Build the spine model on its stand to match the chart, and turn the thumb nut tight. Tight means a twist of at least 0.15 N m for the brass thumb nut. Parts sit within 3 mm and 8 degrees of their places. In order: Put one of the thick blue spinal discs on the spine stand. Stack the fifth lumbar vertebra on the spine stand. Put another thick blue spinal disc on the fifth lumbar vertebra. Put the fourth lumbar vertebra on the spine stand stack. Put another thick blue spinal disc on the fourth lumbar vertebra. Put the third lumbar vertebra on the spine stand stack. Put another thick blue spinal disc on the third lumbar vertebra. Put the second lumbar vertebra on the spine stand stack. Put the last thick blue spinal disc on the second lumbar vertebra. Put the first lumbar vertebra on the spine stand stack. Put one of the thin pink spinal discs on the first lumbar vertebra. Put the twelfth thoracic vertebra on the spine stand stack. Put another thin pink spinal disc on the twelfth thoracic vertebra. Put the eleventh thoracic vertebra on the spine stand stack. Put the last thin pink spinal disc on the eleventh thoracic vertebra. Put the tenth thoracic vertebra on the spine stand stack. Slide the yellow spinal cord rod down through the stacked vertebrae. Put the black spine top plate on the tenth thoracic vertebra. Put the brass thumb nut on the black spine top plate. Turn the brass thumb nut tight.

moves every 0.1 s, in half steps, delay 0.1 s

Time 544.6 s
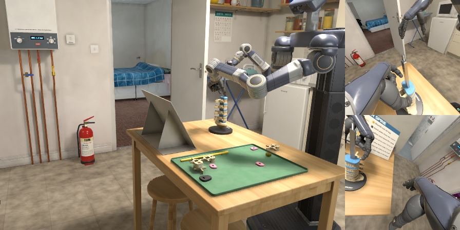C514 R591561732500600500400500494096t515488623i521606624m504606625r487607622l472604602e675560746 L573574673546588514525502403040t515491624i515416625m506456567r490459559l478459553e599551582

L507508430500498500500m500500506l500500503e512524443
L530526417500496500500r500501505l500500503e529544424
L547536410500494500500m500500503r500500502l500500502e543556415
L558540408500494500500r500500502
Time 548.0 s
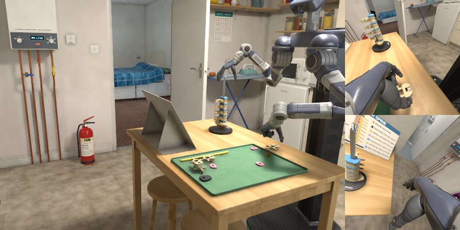C514 R591561732500600500400500494096t515488623i521606624m504606625r487607622l472604602e674560746 L632619596542588521544500410041t515492624i515415625m506457574r490460566l479461560e687569525

L502538502t501492500i501507500m500500499r500500499l500500498e485486484
L504544501t500497500i500503500m500500501r500501500l501500500e480486481
L502540500502498500500t500500501i500499500r500500501e479488484
L502530498m500500501r500500501l500500501e481490487
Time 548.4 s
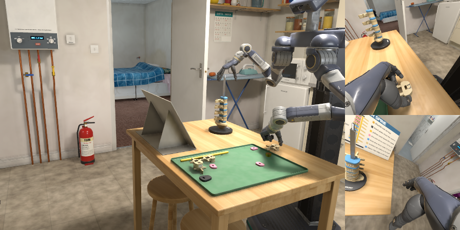C514 R591561732500600500400500494096t515488623i521606624m504606625r487607622l472604602e674560746 L633626597542588521545500411033t515486624i515420625m506457573r490460565l479461559e684567522

L502518500500500500500t500502500e486492492
L502508500e493496495
hold
hold
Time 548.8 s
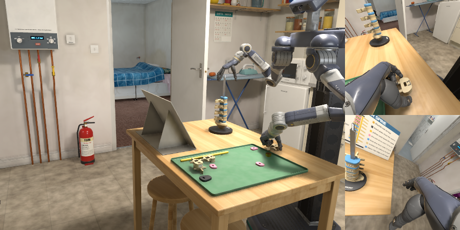C514 R591561732500600500400500494096t515488623i521606624m504606625r487607622l472604602e674560746 L632630597542588522546500411037t515489624i515417625m506457575r490460566l478461560e681565520

hold
L502500500t500495500i500504500e495496497
Lt500494500i500505500e490492492
L502502500i500505500
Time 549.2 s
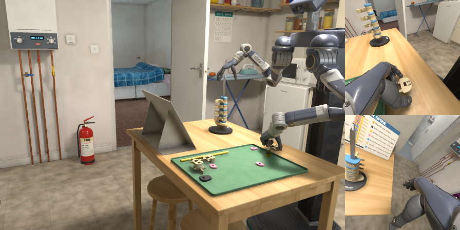C514 R591561732500600500400500494096t515488623i521606624m504606625r487607622l472604602e674560746 L633630597542588522546500411034t515487624i515419625m506457575r490460566l478461560e681565519

Lt500496500i500505500
Lt500497500i500505500
Lt500497500i500505500
Lt500501500i500501500
